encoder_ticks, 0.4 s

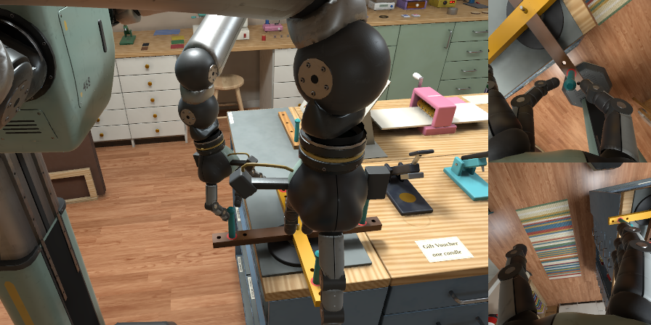R joints 146 53 -143 109 -76 26 44, 484 -382 1204, 0 -1 -100, 0 100 -1, 126, tips 0 -75 145, 23 74 147, 0 74 147, -23 74 147. L joints 99 2 -112 122 -69 -17 -96, 372 -34 1010, 23 -7 -97, -55 -83 -7, 29, tips 0 25 145, 23 -102 130, 0 -23 147, -23 -103 129. Torso joints 869. Base. Camera 401 -687 1544, 0 84 -54, 100 -1 -2
3705,2647,418,3288,1184,2347,2553,126,0,-75,145,23,74,147,0,74,147,-23,74,147,3179,2071,770,3442,1264,1851,959,29,0,25,145,23,-102,130,0,-23,147,-23,-103,129,869,0,0,2048

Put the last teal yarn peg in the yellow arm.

3703,2645,419,3287,1185,2347,2555,126,0,-75,145,23,74,147,0,74,147,-23,74,147,3258,2179,782,3514,1260,1908,1001,31,0,26,145,23,-102,130,0,-23,147,-23,-102,130,869,0,0,2048
